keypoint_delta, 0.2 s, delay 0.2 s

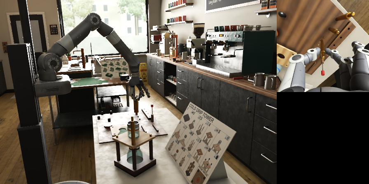R -30 481 1701, 4 100 3, 71 -5 70, 10, tips 0 -19 175, 30 99 175, 0 15 178, -30 99 175. Base. Camera 1427, -1 25 97, 100 4 0

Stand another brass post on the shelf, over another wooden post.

R489457412506499506491500491t500527486i500497501m500458474r500498501 B500500500
